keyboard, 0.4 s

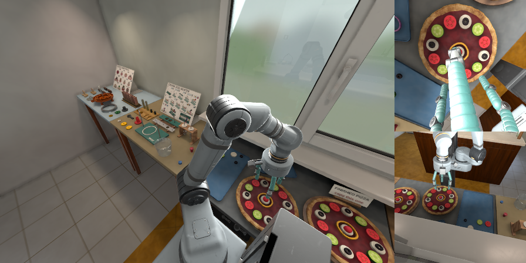R 319 592 351, 13 99 2, 64 -7 -76, 92. Base. Camera 760, 0 63 78, 100 0 0

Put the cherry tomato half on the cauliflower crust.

> a29 r2 k1 j6 z9
